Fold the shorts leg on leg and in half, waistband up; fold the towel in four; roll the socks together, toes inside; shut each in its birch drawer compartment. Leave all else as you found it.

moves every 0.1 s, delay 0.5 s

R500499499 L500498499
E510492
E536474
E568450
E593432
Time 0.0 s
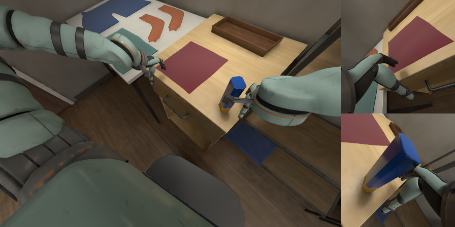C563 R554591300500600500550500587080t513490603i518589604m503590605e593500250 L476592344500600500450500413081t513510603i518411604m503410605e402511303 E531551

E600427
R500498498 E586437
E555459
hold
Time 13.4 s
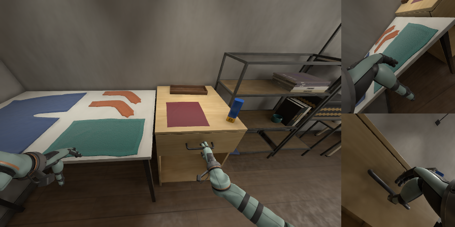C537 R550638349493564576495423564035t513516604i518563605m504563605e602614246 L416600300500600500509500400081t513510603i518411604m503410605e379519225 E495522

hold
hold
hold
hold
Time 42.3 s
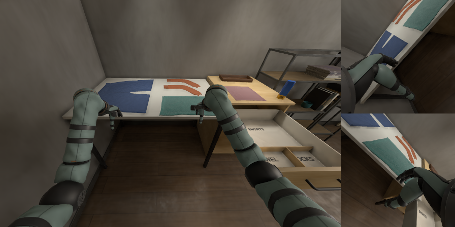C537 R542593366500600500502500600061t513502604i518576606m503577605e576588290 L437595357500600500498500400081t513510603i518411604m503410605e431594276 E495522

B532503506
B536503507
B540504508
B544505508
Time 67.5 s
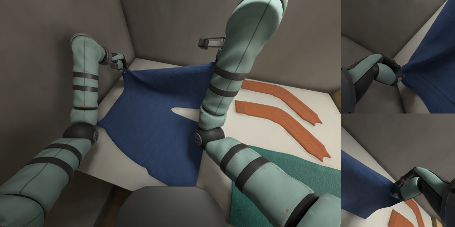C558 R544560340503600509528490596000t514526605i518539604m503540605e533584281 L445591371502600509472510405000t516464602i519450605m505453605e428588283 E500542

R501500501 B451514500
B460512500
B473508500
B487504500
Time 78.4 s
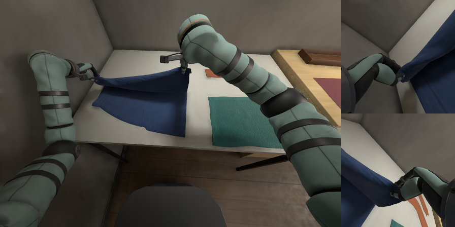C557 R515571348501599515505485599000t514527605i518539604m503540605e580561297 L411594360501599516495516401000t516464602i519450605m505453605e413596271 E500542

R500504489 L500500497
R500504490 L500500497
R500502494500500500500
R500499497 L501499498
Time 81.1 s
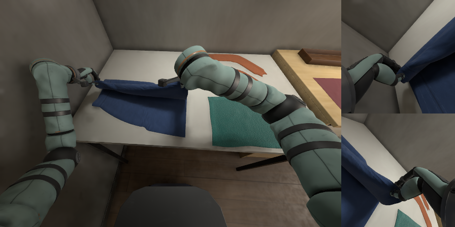C557 R514578335501598519505481598000t514527605i518539604m503540605e583566295 L411597357501598518495518402000t516464602i519450605m505453605e413600267 E500542

R500510488 L499503496
R499511488501500500500 L499503496501500499500
R499512489501500500500 L500503496501500499500
R500512490501500500500 L500504496502500500500
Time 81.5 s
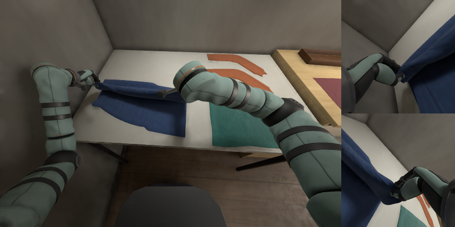C557 R514583330501598520505480598000t514527605i518539604m503540605e583569294 L411599356501598520495520402000t516464602i519450605m505453605e413602264 E500542

R500512490502500500500 L500504497
R500512490 L501503497501500500500
R500512491501500500500 L501503497502500500500
R500513492 L500504497
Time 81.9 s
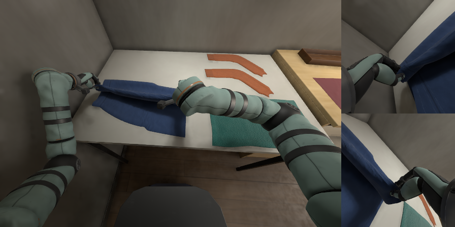C557 R513588326501598522505478597000t514527605i518539604m503540605e583573292 L410601355502598522495522403000t516464602i519450605m505453605e413604261 E500542

R500513493501500500500 L499504497
R500513493501500500500 L500503497501500500500
R500512494502500500500 L500503498502500500500
R501512494 L500503498
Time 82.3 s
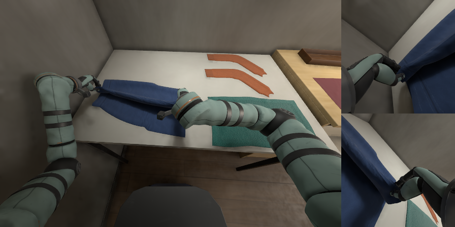C557 R513595322501597524505476597000t514527605i518539604m503540605e584578290 L410604354502597524495524403000t516464602i519450605m505453605e413605259 E500542

R501511495 L500503498501499500500
R500511496501500500500 L500502498
R500511496 L500502498501500500500
R501506497
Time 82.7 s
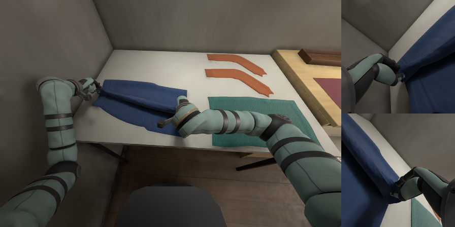C557 R513601320501597525505475597000t514527605i518539604m503540605e584581287 L410606353502597526495526404000t516464602i519450605m505453605e413607256 E500542

hold
hold
hold
hold
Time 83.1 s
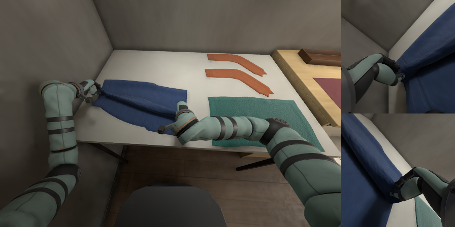C557 R513607318501596527505473596000t514527605i518539604m503540605e585584286 L410608353502596527496527404000t516464602i519450605m505453605e413608255 E500542

hold
R500499497t503532486i496481489 L500499498t501479489m499509495
R500499496t501521492i498492495m500500498 L500499496t499489495i498511495m499502498
R500499496t499498500i500516503m500514501 L500498495t497511502i499493500m499487501
R501499495t499481500i500527501m500529500 L501498496t497526502i499480500m499479500
R501499495t500477500i502529500 L501498496t498530502i500478500
R500499495 L501498496m500485500
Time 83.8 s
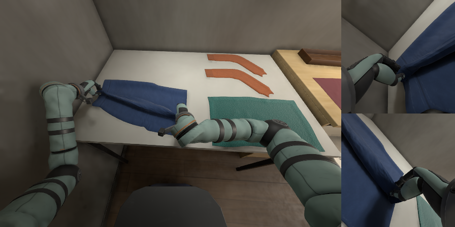C557 R513608318501596527505473596000t514527605i518539604m503540605e585584285 L410609353502596528496528404000t516464602i519450605m505453605e413608255 E500542

R500499495t500491500m500509500 L500498496t500510500i500493500m500493500
R501498496t500498500m500504500 L500498495i500499500m500497500
R500498496m500502500 L500498495
R500499495 L501498496e503502500
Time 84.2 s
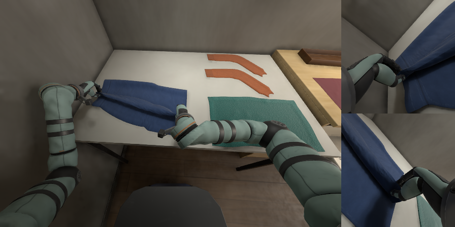C557 R513608316501596527505473596024t513521605i517556607m503558606e585586285 L410609351502596528496528404026t513477604i518440606m504438606e413609253 E500542

R500499495 L501498496e503502500
R501499495 L500498496e501502499
R501498495e501498502 L500498495
R500498496501500500500e500497502 L501498495
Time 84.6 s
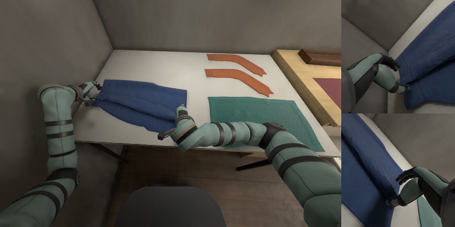C557 R513608315501596527505473596052t513507605i518571605m503571605e584587284 L410609349502596528496528404052t513493604i518428605m503429605e413609252 E500542

R500499496 L501497496
R500499495 L500498496
R500499495 L500499495
R500499496 L500498496
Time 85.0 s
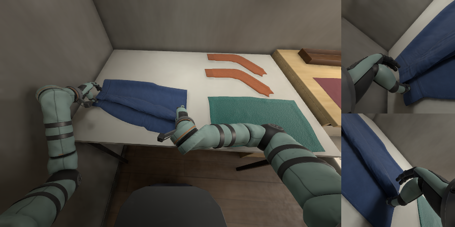C557 R513608313501596527505473596051t513507605i518572605m503571605e584588283 L409609348502596528496528404052t513493604i518429605m503429605e414610251 E500542

R501498497 L501498497
R501498498
L501498499
hold
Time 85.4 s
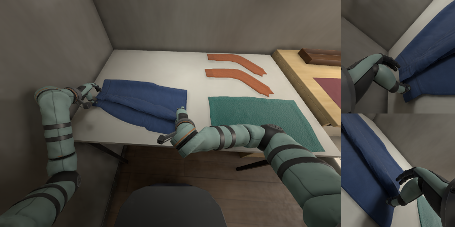C557 R512609312501596528505472596051t513507605i518572605m503571605e584589283 L409609346502596528496528404052t513493604i518429605m503429605e413610250 E500542

R500497500500499500500t500497500i500502500m500503500 L500497500t500496500i500503500m500503500
R499492502498496500500t500491500i500508500m500509500 L501493500499500501500t500490500i500508500m500508500
R498486504497492500500t500486500i500513500m500514500 L503488501498500501500t500487500i500512500m500512500
R497484505496490500500t500486499m500513500 L504486502498500500500t500488500i500512500m500512500
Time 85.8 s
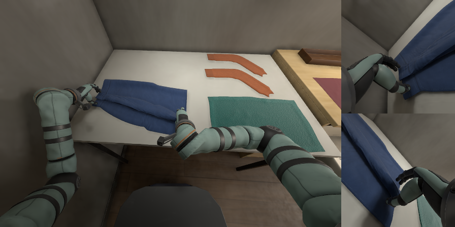C557 R512609311501596528505472596051t513507605i518572605m503571605e583589282 L409609345502596528496528404052t513493604i518429605m503429605e413611249 E500542

R497483506496490500500 L504486502498500500500t500490500i500512500m500512500
R496486507496490499500i500504500m500504500 L504488502497500500500t500491500i500512500m500511500
R495489507496489499500t500499500 L504489502497500501500t500491500i500506500m500506500
R494492508496489500500 L505492503498500501500t500497500i500505500m500505500
R493495509497488500500 L506495504498501500500t500497500
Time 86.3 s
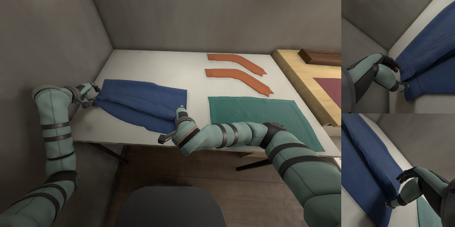C557 R512605312499597525497475597072t513497605i518581605m503581605e586583286 L410606346501597526495526404034t513484604i518437605m503438605e413609252 E500542

R492497511498488499500 L507497505497501500500t500499499i500504499m500502499
R490499511498487499500 L509498506497500500500t500492498i500507498m500504499
R488500512498487499500 L510499507498500500500t500499500i500501500m500501500
R486499514498487498500 L512499507498500500500t500495499i500503499m500502499
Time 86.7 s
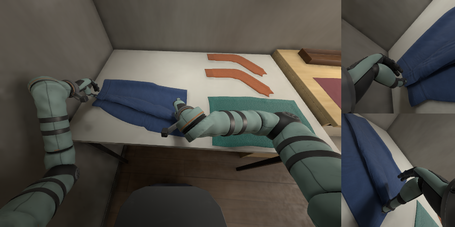C557 R509600316497598518481482596080t513491604i518587605m503587605e589575289 L412602347500598522495522403012t513473604i518449606m503449606e412606257 E500542

R485499515498486498500 L513498508497500500500t499502501i500496501m500498500
R484500516498486499500 L514498509497500500500
R483499517498486500500 L515499510497500501500m500498501
R483500516498485499500 L515499509498500500500
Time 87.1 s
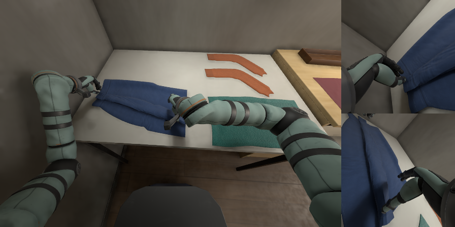C557 R505600321496599513462486592080t513491604i518587605m503587605e589572290 L415601350501598518495518402004t513469603i518454604m503452605e414604261 E500542

R483500516498485499500 L514500508498500500500
R483500515498486499500 L513500507497500500500
R484500515499486499500 L513499506497500500500
R485501514499486499500 L511499505498500500500
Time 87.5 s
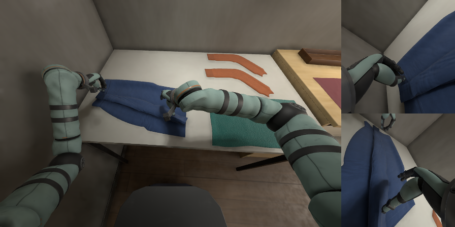C557 R498601328497600509444491582080t513491604i518587605m503587605e585570293 L420602354501599513495513401006t513470604i518452605m503451605e417602266 E500542

R487501512498487499500 L509500503498500500500
R489501510498487498500 L508500502498500500500
R490501509499487499500 L507501500498500501500
R491502508499488499500 L505503499498500501500
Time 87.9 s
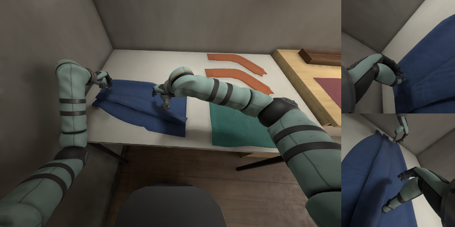C557 R490601335497600505427495568080t513491604i518587605m503587605e578567296 L426602358501600509495509401007t512470604i518451605m503451605e420600270 E500542

R494503506499490499500 L505505499498500500500
R495505505500492500500 L504507499
R496509504500494500500 L504509499499500500500
R497513503500495500500 L503510499498500500500
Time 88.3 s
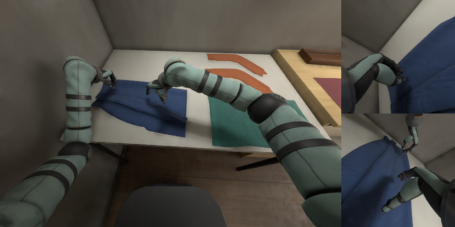C557 R484602341499600501414499551080t513491604i518587605m503587605e570566297 L430603360500600506495506400007t512470604i518451605m503451605e422599272 E500542

R498515503501494500500 L502510499498500500500
R498514502501495500500 L502510499
R499508500500497500500 L502505499499500500500
hold
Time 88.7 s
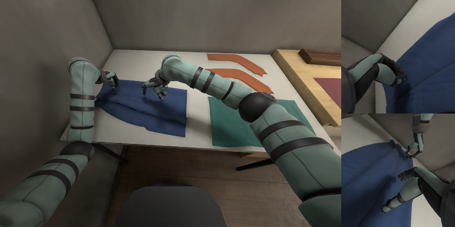C557 R481605344500600499408500538080t513491604i518587605m503587605e564567297 L432607360500600503495503400007t512470604i518451605m503451605e423600272 E500542

hold
hold
R500498496 L500499496
R499498493 L499499493
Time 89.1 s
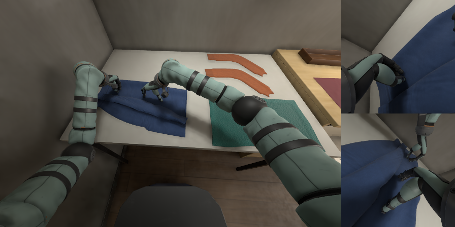C557 R480612346500600499405500531080t513491604i518587605m503587605e560569296 L433612359500600500495500400007t512470604i518451605m503451605e424601271 E500542

R499498491 L499498492
R498498490 L498497492
R498498490501500500500 L498498491
R498498490 L498498491
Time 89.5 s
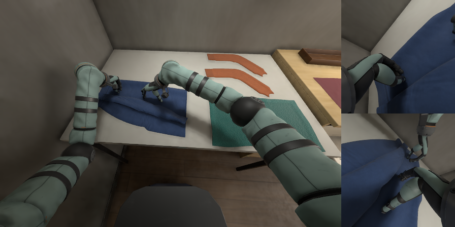C557 R479612345500600499405500531080t513491604i518587605m503587605e561570296 L433612359500600500495500400007t512470604i518451605m503451605e424601271 E500542

R498498489 L498498491
R498498489 L498499491
R498498489 L498499491
R497498489 L498498490e503504496
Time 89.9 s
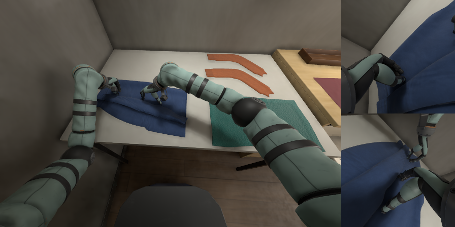C557 R478612341500600500405500531080t513491604i518587605m503587605e562570296 L432612356500600500495500400007t512470604i518451605m503451605e423603269 E500542

R497499489 L498498490e503504496
R498499489 L498498491
R498498490 L499498492
R498498491 L499499492
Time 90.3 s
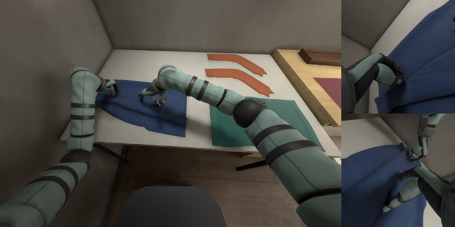C557 R477612337500600500405500531080t513491604i518587605m503587605e563571296 L430612352500600500495500400007t512470604i518451605m503451605e422604266 E500542

R498498491 L498499492
R499498492e501498501 L499498493
R500498494 L500498496
hold
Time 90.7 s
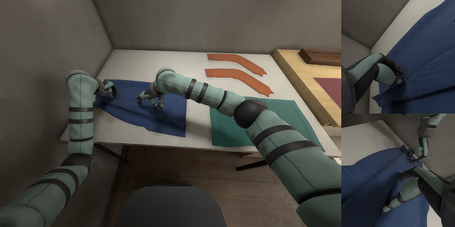C557 R476612333500600500405500531080t513491604i518587605m503587605e564572296 L429612349500600500495500400007t512470604i518451605m503451605e423606264 E500542

hold
R500499496 L499498496
R498499493 L499498493
R498498492 L499498492
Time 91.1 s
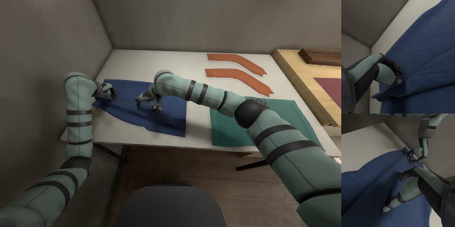C557 R475612330500600500405500531080t513491604i518587605m503587605e565571296 L429612346500600500495500400007t512470604i518451605m503451605e422607262 E500542

R498498491 L499498493
R499499491 L499498493
R499499491 L498498493
R498498491 L498499492
R497498490 L498499491
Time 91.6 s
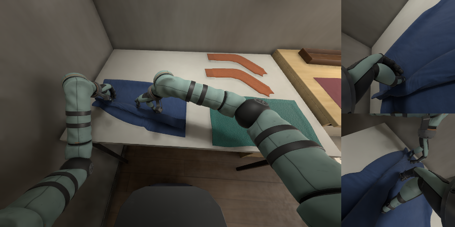C557 R474612328500600500405500531080t513491604i518587605m503587605e565571296 L428612345500600500495500400007t512470604i518451605m503451605e422608260 E500542

R498498490 L499498492
R498498490 L499498492
R498498490 L498498491
R498499490 L498498491
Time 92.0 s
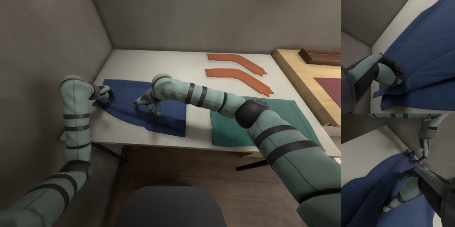C557 R473612325500600500405500531080t513491604i518587605m503587605e565572296 L427612342500600500495500400007t512470604i518451605m503451605e421609258 E500542

R497499489 L498498491
R497498489 L498498490
R497498489 L498498490
R497498489 L498498491
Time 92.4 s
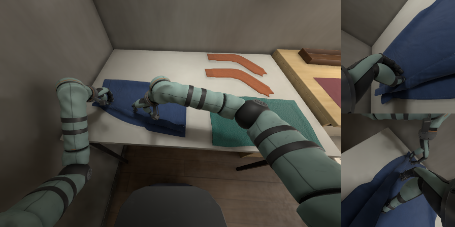C557 R472612321500600500405500531080t513491604i518587605m503587605e565572295 L426612339500600500495500400007t512470604i518451605m503451605e420610256 E500542

R498499489 L498498491
R498499489 L498499491
R497498489 L498499491
R497498489 L498498491
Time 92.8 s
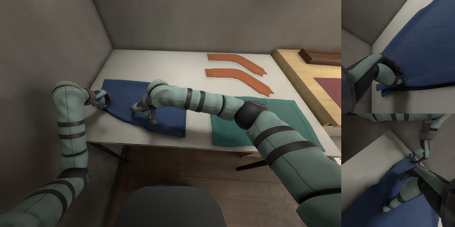C557 R470612317500600500405500531080t513491604i518587605m503587605e564573295 L425612335500600500495500400007t512470604i518451605m503451605e420612253 E500542

R498498489 L498498491500499501500
R498499490 L498498491
R498499490 L499498492500500500500
R498498490 L499498492
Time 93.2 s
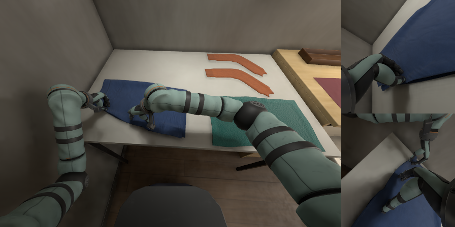C557 R469612312500600500405500531080t513491604i518587605m503587605e563573295 L424612331500600500495500400007t512470604i518451605m503451605e419613250 E500542

R498498491 L498498492
R498498491 L498498492
R498499491 L499498492
R499499492 L499498493
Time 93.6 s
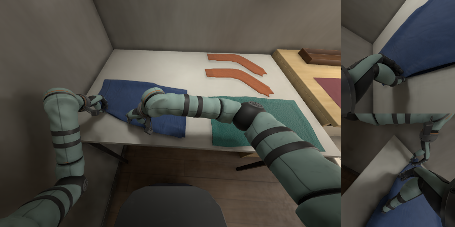C557 R467612308500600500405500531080t513491604i518587605m503587605e563574295 L423612328499600500496500400007t512470604i518451605m503451605e418613247 E500542

R499498492 L499499493
R499498492 L499498494
R499499495 L500498496
R500499498
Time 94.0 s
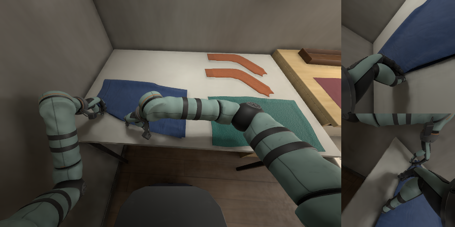C557 R466612304500600500405500531080t513491604i518587605m503587605e562574295 L422612324500600500495500400007t512470604i518451605m503451605e418614244 E500542

hold
hold
hold
R504488503t500502501i499496501m500498500 L503489501t500503500i500498500m500497500
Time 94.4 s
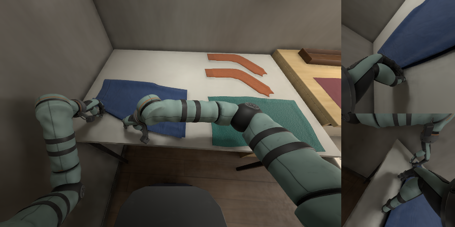C557 R465612301500600500405500531080t513491604i518587605m503587605e561575295 L421612322500600500495500400007t512470604i518451605m503451605e417614243 E500542

R507478506t500508501i499491501m500492500 L505479503t500509500i500492500m500492500e502494517
R508475508t500511501i500487501m500488500 L507476504t500514500i500487500m500487500e503493521
R509475509t500512500i500489500m500488500 L509477504t500517500i500483500m500484500
R509479510t500509499i500491499m500489500 L509481504t500514500i500486500m500487500
R509483511500501501500t500508499i500498499m500495500 L510484504
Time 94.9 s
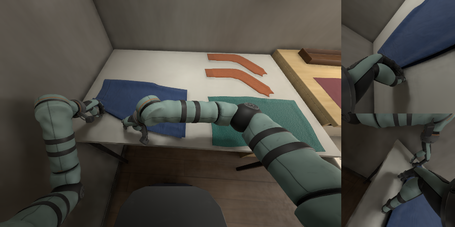C557 R465611301500600500405500531080t513491604i518587605m503587605e561574295 L421612322500600500495500400007t512470604i518451605m503451605e417614244 E500542

R510489512500502501500t500504500i500497500m500495500 L511488505500502500500m500496500
R511494513500503500500t500504500i500498500m500498500 L512492505500503500500i500499500
R511496515500504500500t500509500i500493500m500496500 L514495505500504500500
R511496516500505500500t500502500i500499500m500499500 L515495506500504500500
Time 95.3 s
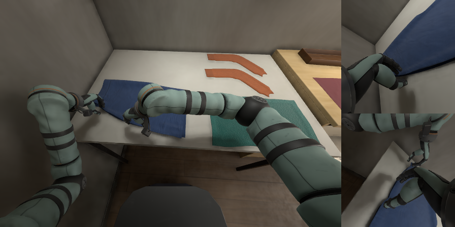C557 R469601306500600500405500531059t513503605i518574606m503575605e564567298 L424603324500600500495500400035t512484604i518436606m503436605e417611252 E500542

R512496518500505500500t500499500 L517494507500504500500
R513496519500505500500 L518494507501505500500
R514496520500505500500t500497500 L519495506501505500500e511498510
R514496521501505500500 L521495506500505500500e513497511
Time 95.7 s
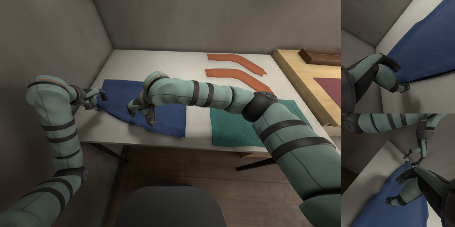C557 R473598312500600500406500534048t513509605i518570605m503570605e568565298 L429599327499600500492500400047t512491604i518431605m503431605e418609257 E500542

R514497522501505500500 L523495507500505500500
R515497524500505500500 L523495508500504499500
R515497525500505500500 L524496508500504499500
R514497526501505500500 L525496507500505500500
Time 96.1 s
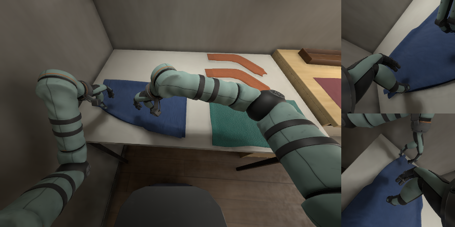C557 R478597320499600500409500541046t513510605i518569605m503569605e572564298 L436597330499600500485500401048t512491604i518431605m503431605e421608261 E500542

R514497526501506500500 L526496507500505500500
R515497526500505500500 L526496507501505500500
R515497526500505500500 L526497507501505500500
R514498527501505500500 L527497507500504500500e516496510
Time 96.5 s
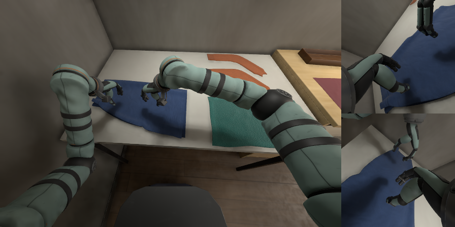C557 R484596331499600500412500548047t513510604i518569605m503569605e574562298 L446596334500600500479500402048t512491604i518431605m503431605e426606266 E500542

R514498527501505500500 L527497507500504499500
R514498526500504500500 L527497507500504499500
R514497526500504500500 L527497507500504500500
R513498526501505500500 L526498506501504500500
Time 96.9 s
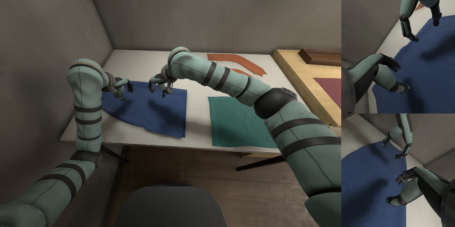C557 R490595343499600500416500555047t513510604i518569605m503569605e575561298 L457596338499600500471500404048t512491604i518431605m503431605e431604270 E500542

R513498526501504500500 L526497506501504500500e505491509
R513498525501504500500 L526497506500503500500e500488512
R513498525501504500500 L526498506500503499500e503489511
R512499524501504500500 L524499506500503499500
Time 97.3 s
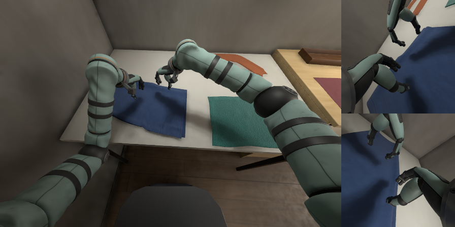C557 R496595355499600499420500560047t513510604i518569605m503569605e573560298 L469595341500600499465499406048t512491604i518431605m503431605e437601274 E500542

R507498514 L515498503
L505498500501501500500
R500498498
hold
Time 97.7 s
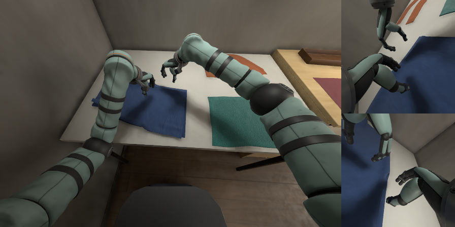C557 R502595368499600500424499565047t513510604i518569605m503569605e569558299 L481595345499600500460499408048t512491604i518431605m503431605e439597279 E500542

hold
hold
hold
hold
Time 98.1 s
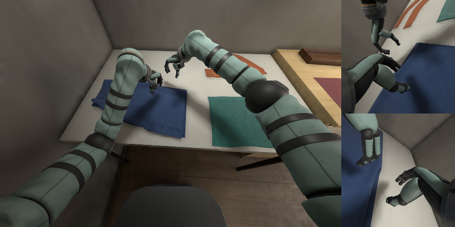C557 R505595373499600500426499567047t513510604i518569605m503569605e567557300 L486595346499600500458500409048t512491604i518431605m503431605e441596280 E500542

L499499499
hold
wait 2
B501500504
B504500514
